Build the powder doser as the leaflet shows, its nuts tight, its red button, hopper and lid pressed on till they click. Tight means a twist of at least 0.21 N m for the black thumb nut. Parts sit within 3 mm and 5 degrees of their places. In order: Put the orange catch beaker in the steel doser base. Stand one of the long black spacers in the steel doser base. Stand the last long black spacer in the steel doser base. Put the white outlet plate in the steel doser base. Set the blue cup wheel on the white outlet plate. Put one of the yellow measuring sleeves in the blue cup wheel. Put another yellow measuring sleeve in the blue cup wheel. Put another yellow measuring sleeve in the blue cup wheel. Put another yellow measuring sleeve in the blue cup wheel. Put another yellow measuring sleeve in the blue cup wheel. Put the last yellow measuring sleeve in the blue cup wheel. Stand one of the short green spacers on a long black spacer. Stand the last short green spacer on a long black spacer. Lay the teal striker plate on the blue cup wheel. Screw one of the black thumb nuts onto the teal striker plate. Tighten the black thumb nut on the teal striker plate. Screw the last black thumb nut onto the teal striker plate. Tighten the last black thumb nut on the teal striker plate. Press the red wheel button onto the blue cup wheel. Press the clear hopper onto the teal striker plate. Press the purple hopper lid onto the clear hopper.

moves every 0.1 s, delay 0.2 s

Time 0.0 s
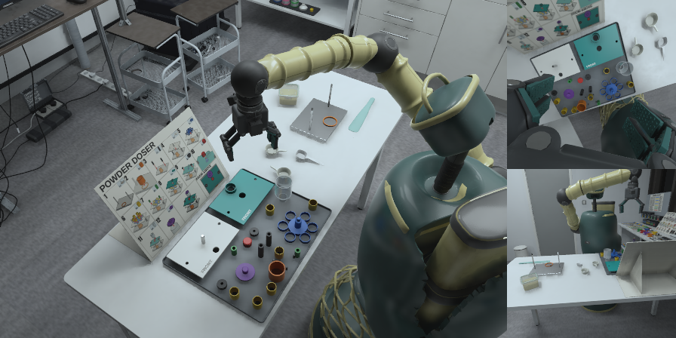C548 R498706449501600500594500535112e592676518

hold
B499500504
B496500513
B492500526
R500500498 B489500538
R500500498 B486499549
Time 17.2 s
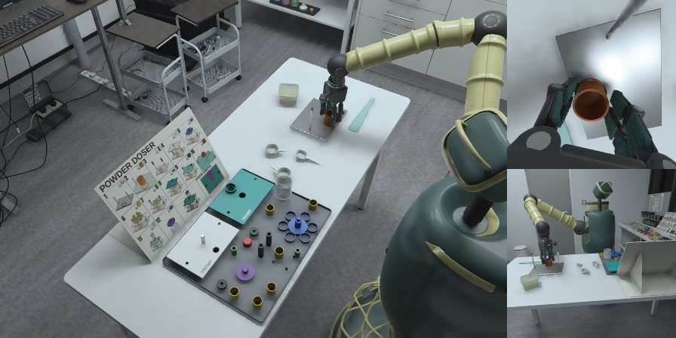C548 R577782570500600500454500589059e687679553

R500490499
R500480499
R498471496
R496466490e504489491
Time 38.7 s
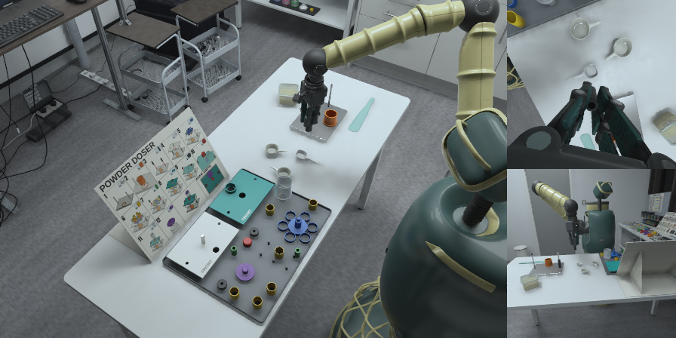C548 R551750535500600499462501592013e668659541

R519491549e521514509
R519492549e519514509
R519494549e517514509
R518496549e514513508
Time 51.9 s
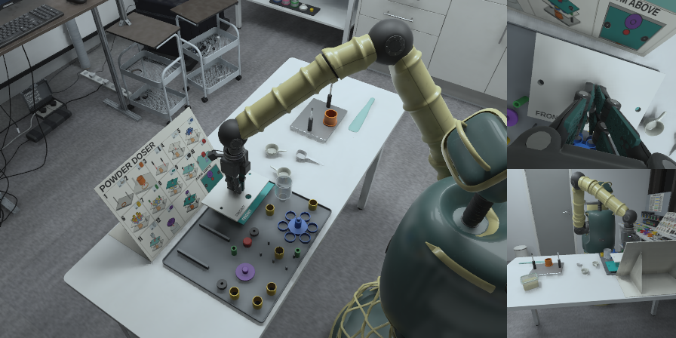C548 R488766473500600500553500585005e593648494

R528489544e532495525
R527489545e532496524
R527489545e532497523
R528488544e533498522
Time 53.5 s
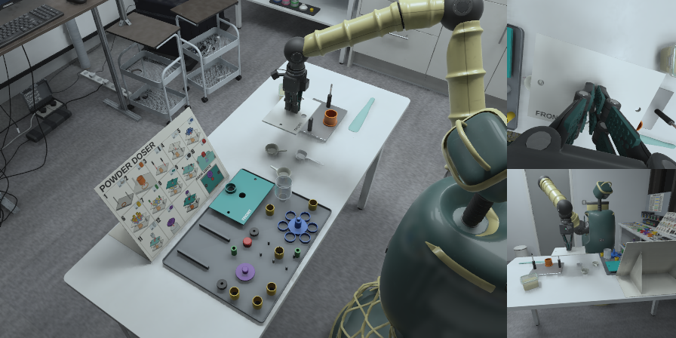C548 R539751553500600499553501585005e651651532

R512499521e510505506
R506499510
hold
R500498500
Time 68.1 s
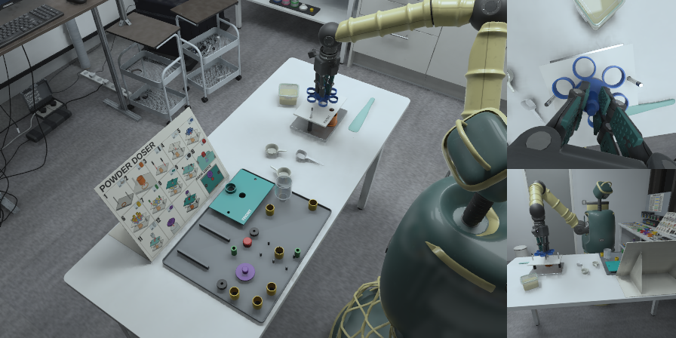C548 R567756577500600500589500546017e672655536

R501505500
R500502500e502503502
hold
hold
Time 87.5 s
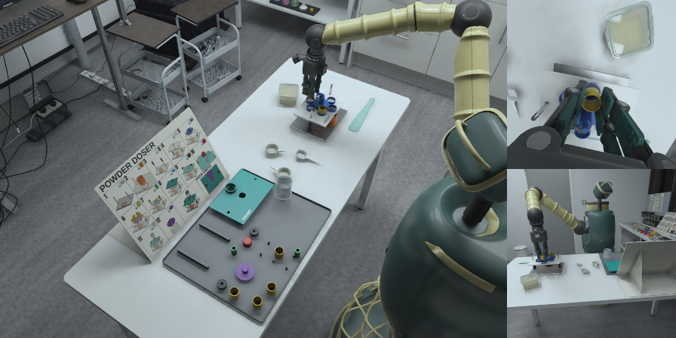C548 R557762583500600500561500579025e666667547

R500507499
R500507499
R500507499e500504503
Re501504503
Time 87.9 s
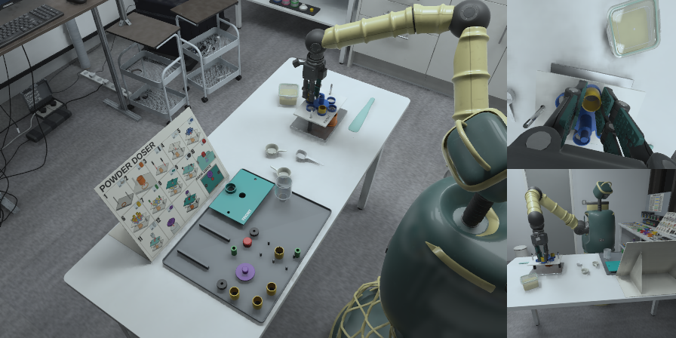C548 R557766583500600500561500579025e665667548

hold
hold
hold
R500500500500500500510
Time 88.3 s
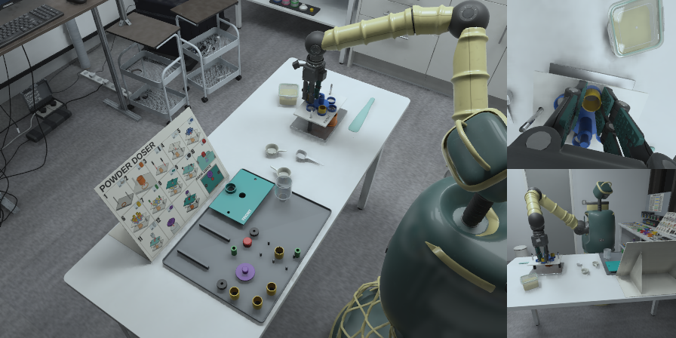C548 R557767583500600500561500579025e665668549

R500500500500500500507
hold
hold
R500494499
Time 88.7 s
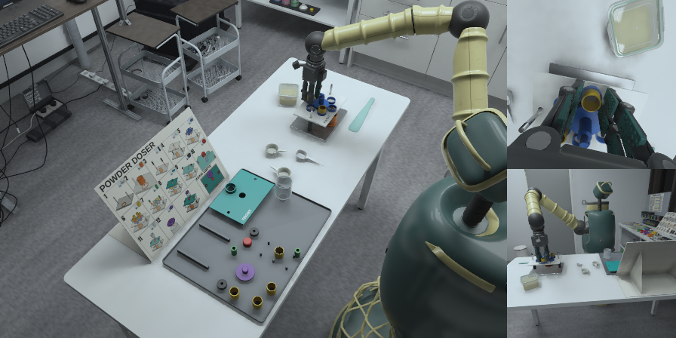C548 R557767583500600500561500579032e665668549

R500485499
R500477498
R499473495
R498477495e506499499
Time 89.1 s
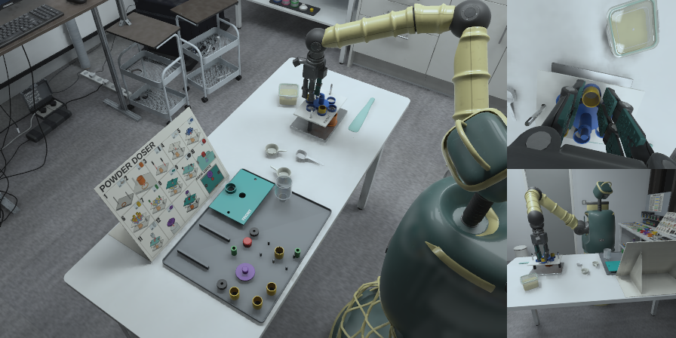C548 R557761583500600500561500579032e666666547

R499489497e509513510
R500499500e511522517
Re510525518
Re509524517
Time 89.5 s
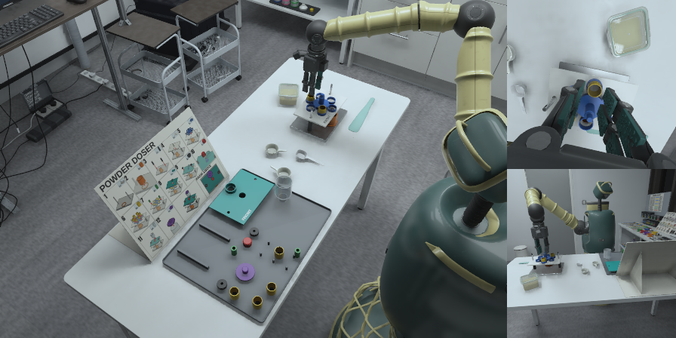C548 R557756582500600500561500579032e670670550

R500499499e508525516
Re508525515
Re507525515
R499498497500500500503e505519511
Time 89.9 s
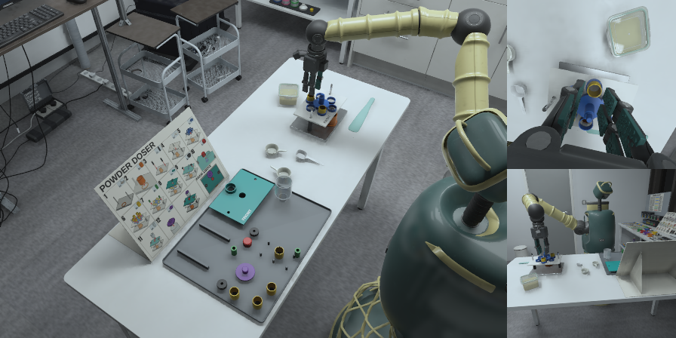C548 R557756582500600500561500579032e673681557

R497493487e502507504
R495491474500501500500e498495497
R492494463e495490495
R490500456e492489494
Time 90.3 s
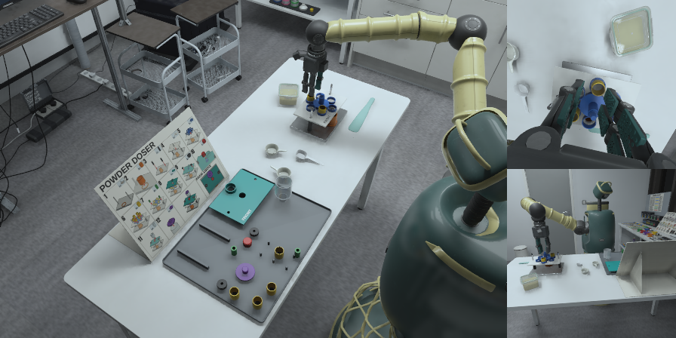C548 R555753576500600500562500579035e674685559

R488503452e489488494
R488503448500501500500e487487493
R488503446e485485492
R488504446e483485491
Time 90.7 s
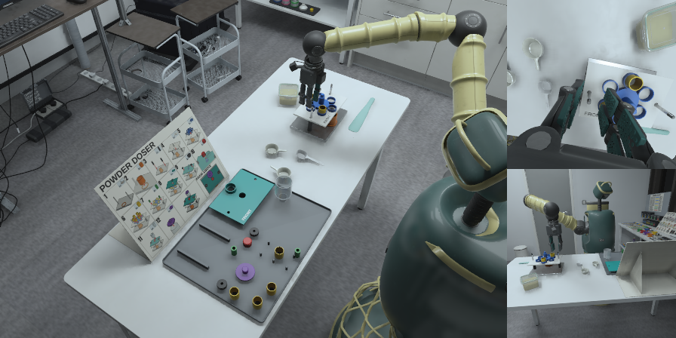C548 R550754555500600501562499578035e670679556

R488504447e481485490
R488504447499501500500e479484489
R488504447e477484489
R488505447e475484488
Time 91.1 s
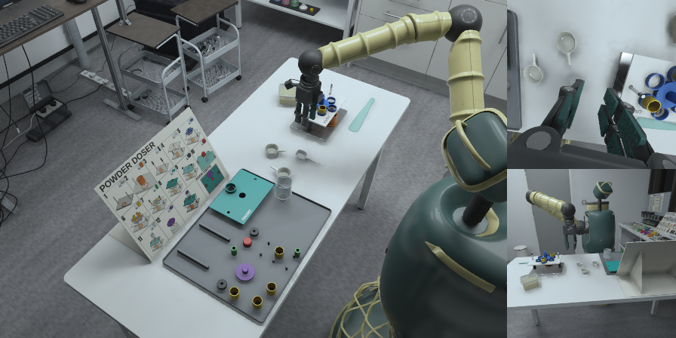C548 R545756532500600501563499578035e661672552

R488505447e473484486
R487504447499501500500e472484484
R487504447e470484482
R488505447e470484481
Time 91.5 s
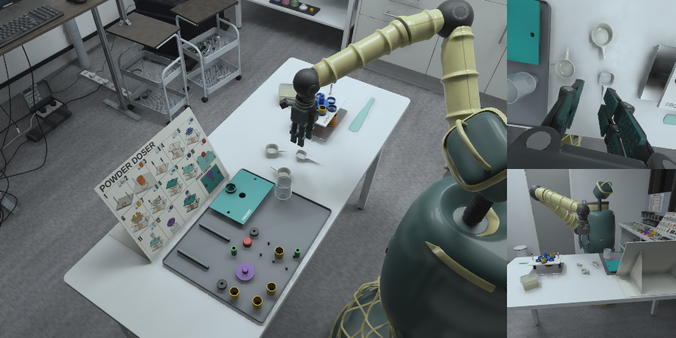C548 R540758508501600501564499577035e648664545

R488505447e469485480
R488505447499501501500e468486478
R487505447e467487476
R488505447499501500500e466488474
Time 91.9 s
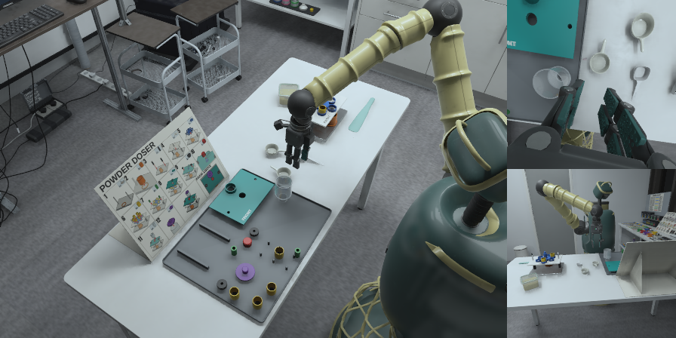C548 R534760485500600501564499576035e634657535

R488505447e465489472
R488506447e465490471
R488508447e465492469
R487509448499501501500e465493468
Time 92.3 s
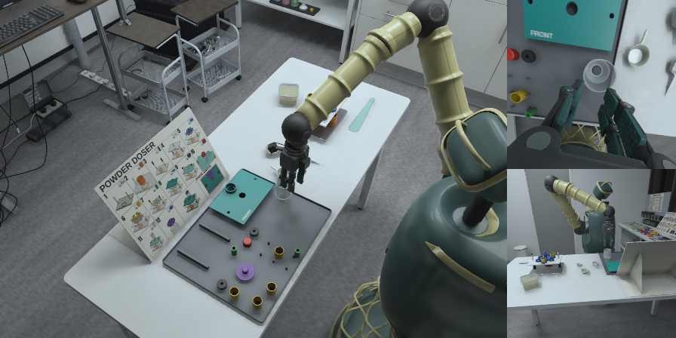C548 R529762462501600501565499576035e618651522

R487510448e465495467
R488511448e465497465
R488512448499501500500e466499463
R488512448e467500462
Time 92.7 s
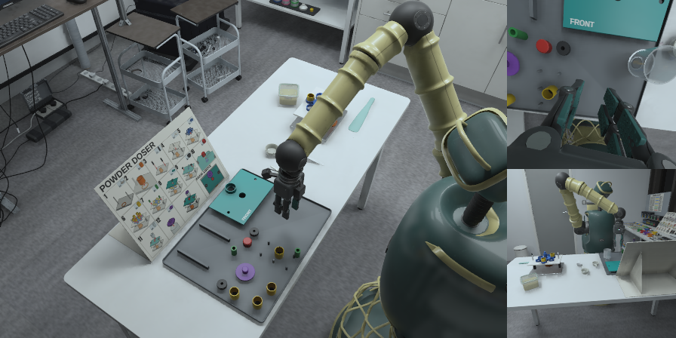C548 R524767439500600501566499575035e603648506

R488512448e468502462
R487513448e469503461
R487513448e470505460
R488513449499501500500e472506460
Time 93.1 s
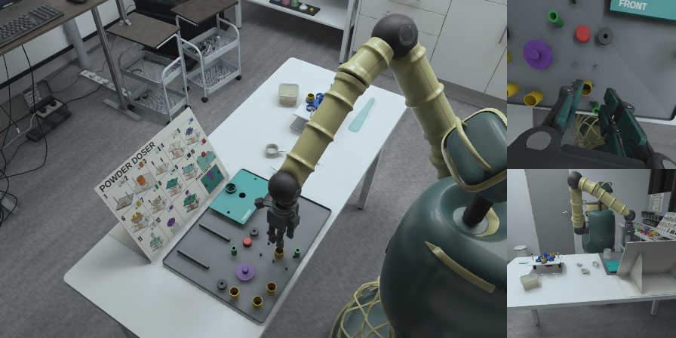C548 R518772416500600501567499575035e588649489

R488512450e474508461
R489511455e475513471
R492509466e480512481
R495506479499501501500e488507487
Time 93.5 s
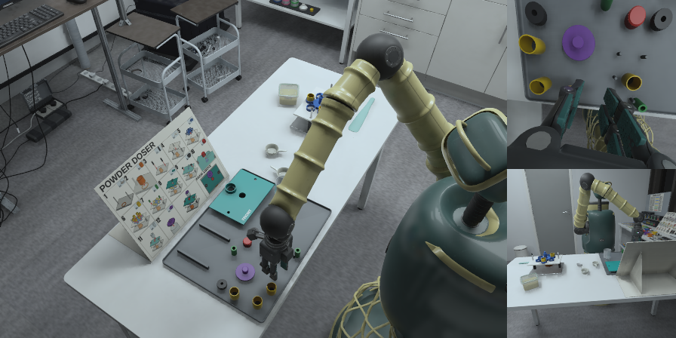C548 R513778394501600501567499574035e576653472

R497502490
R499500497
hold
hold
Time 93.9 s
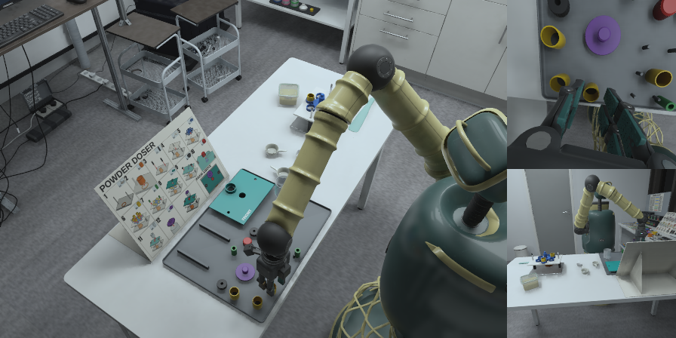C548 R512780389500600500568500573035e573655469

R500508500
R499516500
R499517500
R500513500
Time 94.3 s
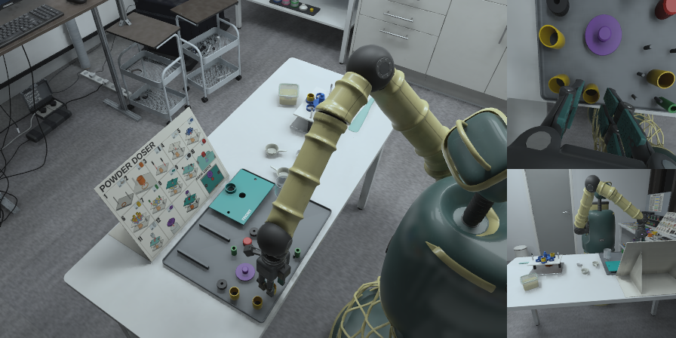C548 R512783389500600500568500574035e571656467

R500508500
hold
R500500500
R501499500500500500484
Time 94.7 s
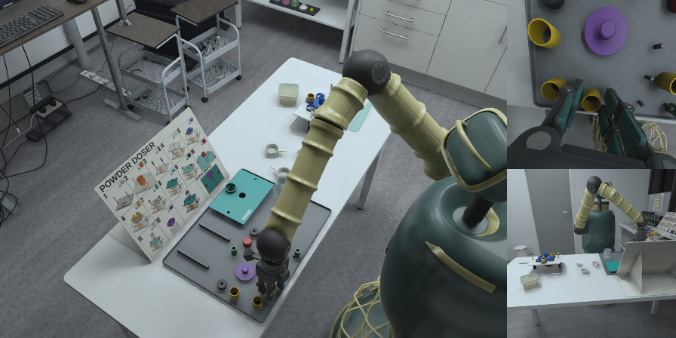C548 R512787389500600500568500574035e570657466

hold
hold
hold
R500499500e499502503
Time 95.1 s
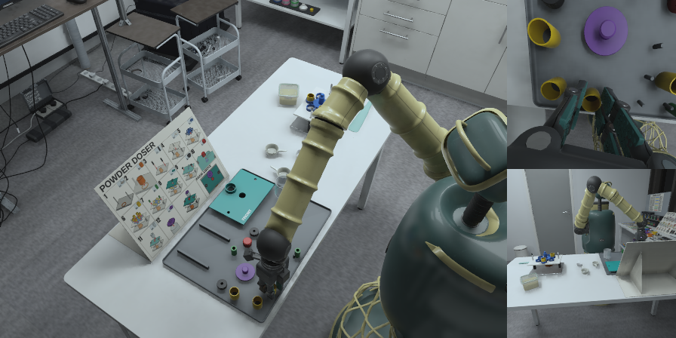C548 R512787389500600500568500574025e570657466

R500491501e503499506
R501482504500500500490e508494508
R504478512e514491515
R508480522e518490522
R511485533e521490529
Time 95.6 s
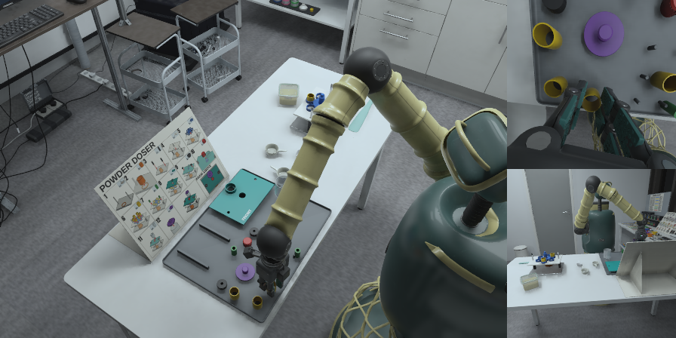C548 R512781390500600500568500574025e574655470

R514489542500501500500e523491534
R516491547e526492538
R516491550e528494539
R516490550501501499500e531495539
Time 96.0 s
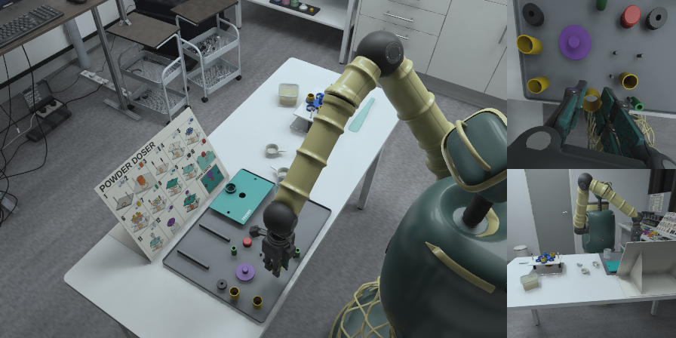C548 R518775406499600500568501573025e584650486

R517489550e533496538
R517488550e535497538
R517489551501501500500e536499538
R516489551e537501536
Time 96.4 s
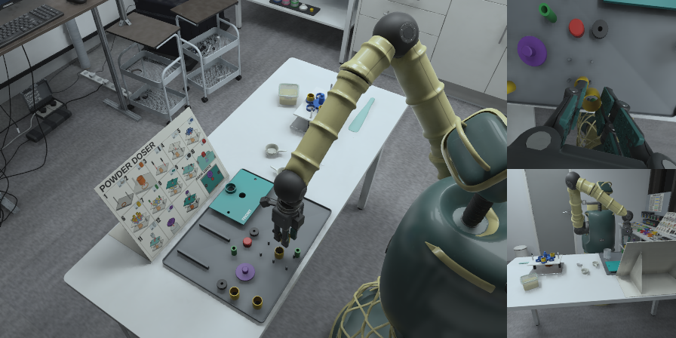C548 R525771428500600500569500572025e599649504

R516489551e539503535
R517490550e540505533
R517490551501501499500e540506532
R517491551e540508531
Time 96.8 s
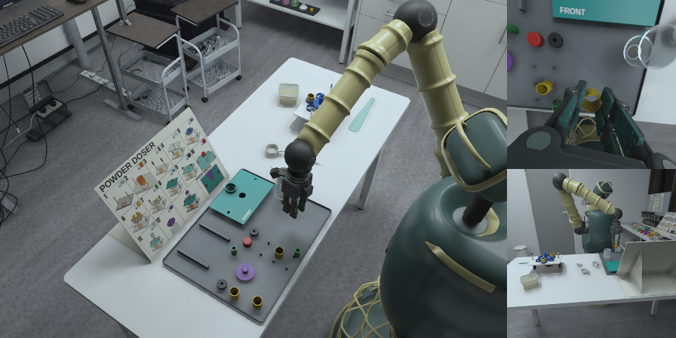C548 R533766451499600500570501572025e617650520

R516492551e541510529
R516493551501501500500e541512527
R516493551e541513525
R517493552e540514523
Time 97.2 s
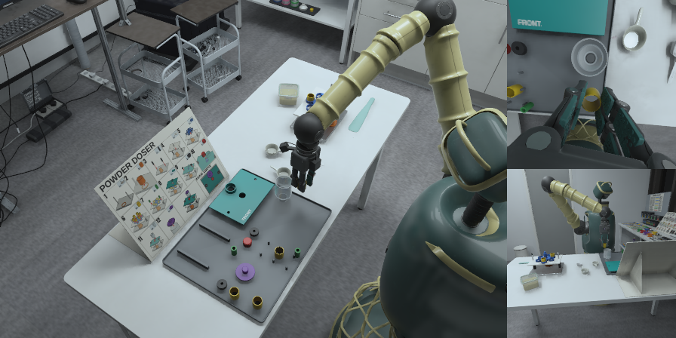C548 R540762473500600499570501571025e636656534

R517494552501501499500e539516522
R516494551e538517520
R516494551e537518518
R516494552e536518516
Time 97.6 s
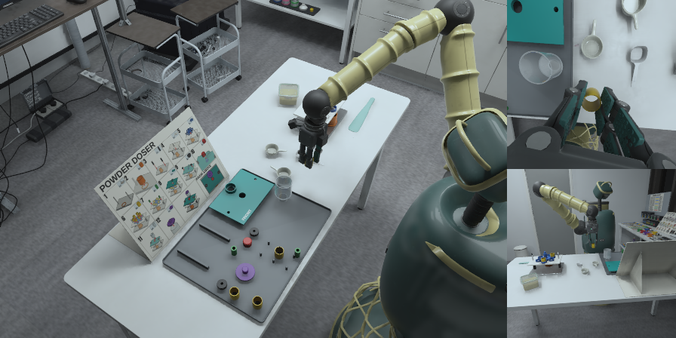C548 R548760496500600499571501570025e654663545

R517494552501501500500e535519514
R517494552e534520513
R516494552e531520511
R516494552502501499500e528519509
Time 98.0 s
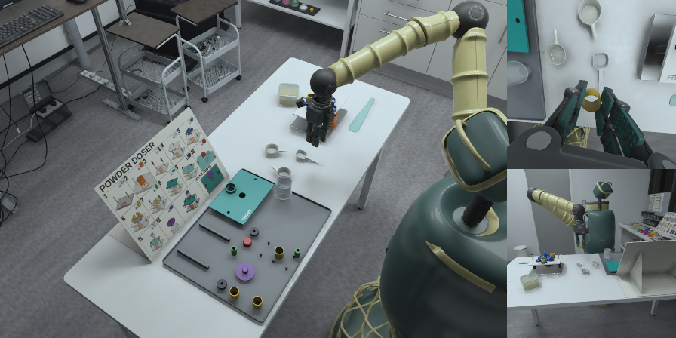C548 R556757519499600499572501570025e671673552

R516494552e526519508
R516494551e525519508
R517494552501501500500e523518506
R517494552e521517505
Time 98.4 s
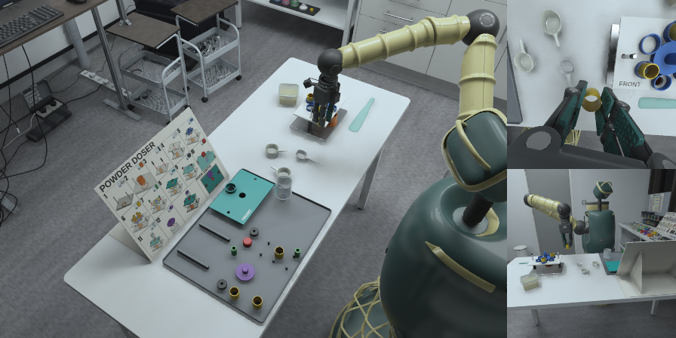C548 R563755542500600500572500569025e684682556

R516494551501501499500e517517505
R515494549e514514504
R515495546e511512503
R512499537e508510503
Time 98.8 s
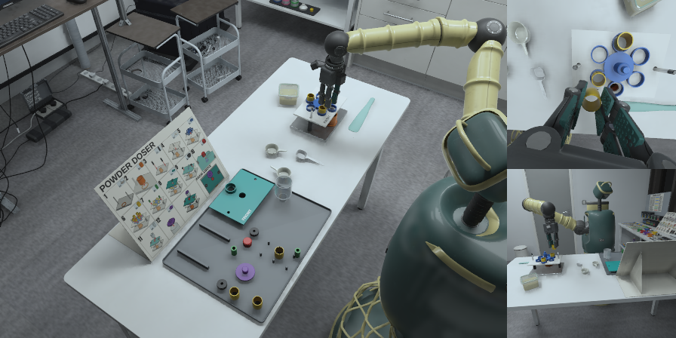C548 R571753564500600499573501568025e692690559

R508505528501501500500
R506510522
R505511516
R503506509
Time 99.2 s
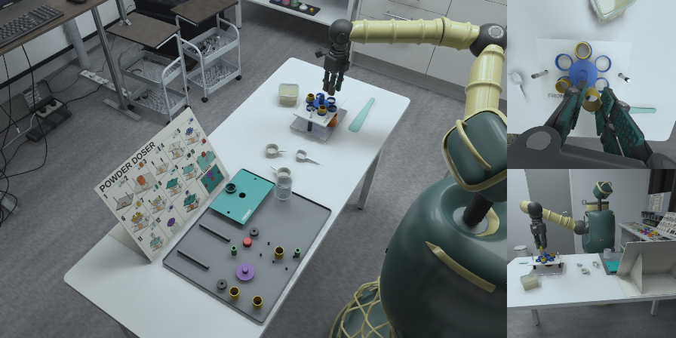C548 R576754580500600499574501568025e695695560

hold
hold
hold
hold
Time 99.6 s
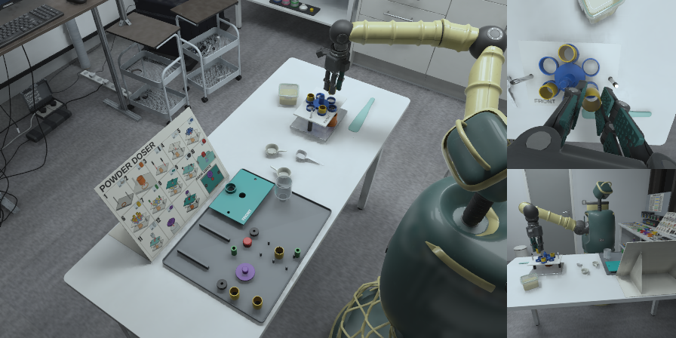C548 R577756583500600500574500568025e696696560

hold
R500507498
R501515497
R501517498
R500514498e500507503
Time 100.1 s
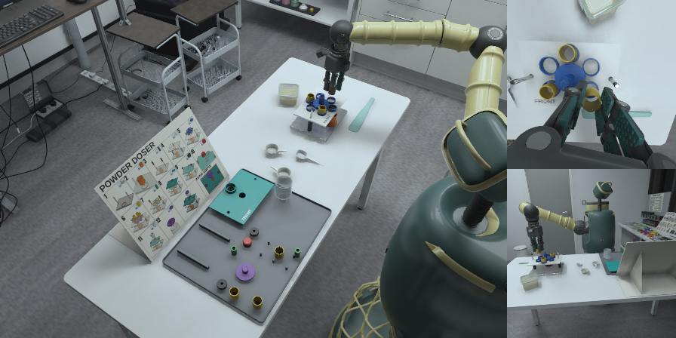C548 R577759583500600500574500568025e696697561

R500510498e499506503
R500508499e499504502
R500507499e499503501
R500507499e499503501
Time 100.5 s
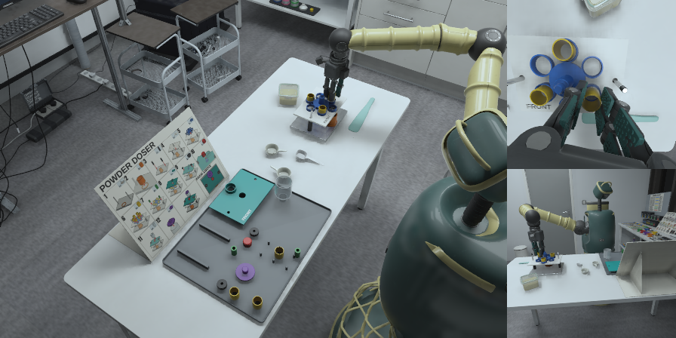C548 R577765582500600500574500568025e696699562

R500504500e499502501
Re499501501
hold
hold
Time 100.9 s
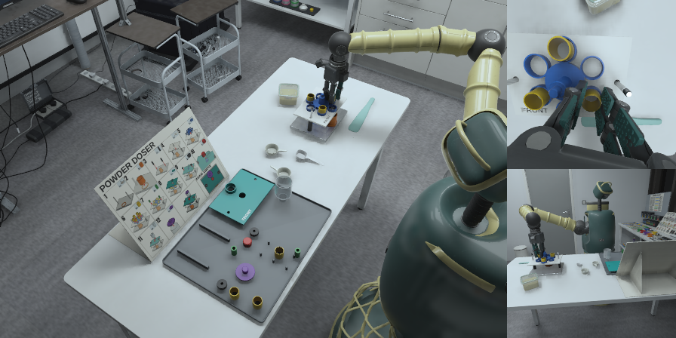C548 R578767582500600500574500568025e696700562

R500500499500500500510
R500500499500500500507
hold
hold
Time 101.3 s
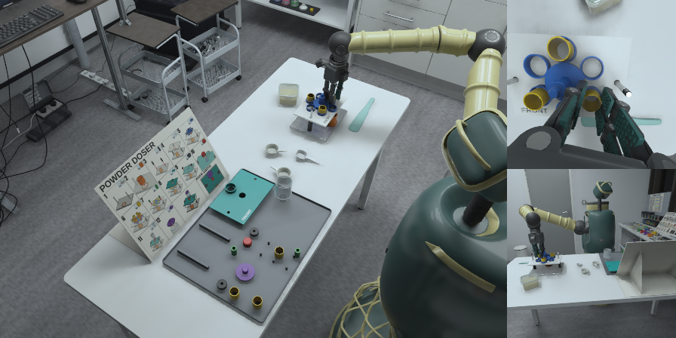C548 R578767582500600500574500568029e696700562

R500497499
R500490499
R500481499
R499472499
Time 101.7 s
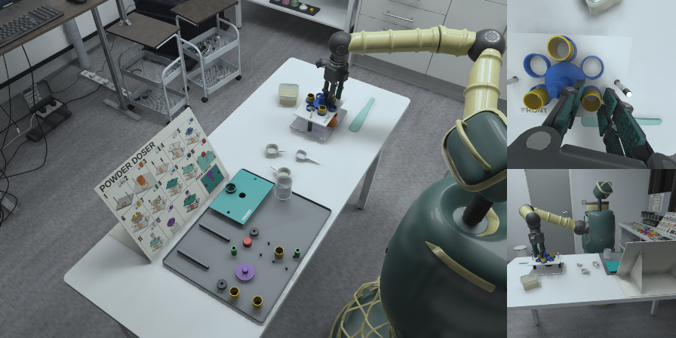C548 R578766582500600500574500568032e696699562

R498468496e497488495
R495474488e495488496
R490484479500500499503e492487496
R485495469e488486497
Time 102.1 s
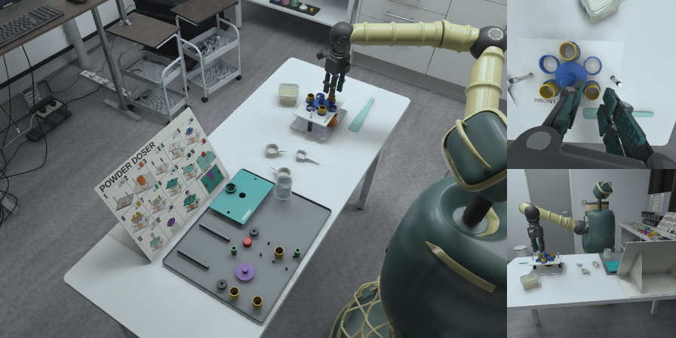C548 R577754581500600500574500568032e696695560

R482502462e486486497
R480504457e483484496
R478504453e480482495
R477504451e477480494
